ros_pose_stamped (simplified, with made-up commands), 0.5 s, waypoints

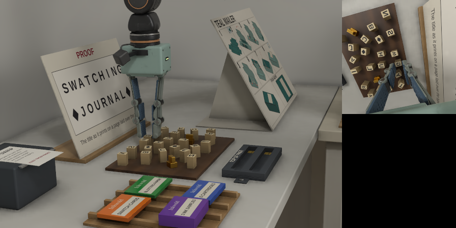R 608 125 47, -1 0 -100, 98 18 -1, 22. Camera -37 1144 377, 49 -84 -24, -87 -49 -3
pose: {position: {x: 0.6083, y: 0.1247, z: 0.0471}, orientation: {x: -0.641, y: -0.768, z: 0.003, w: 0.002}}
gripper: {position: 0.0224}

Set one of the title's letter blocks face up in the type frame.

pose: {position: {x: 0.6081, y: 0.1247, z: 0.0427}, orientation: {x: -0.641, y: -0.768, z: 0.002, w: 0.002}}
gripper: {position: 0.0114}
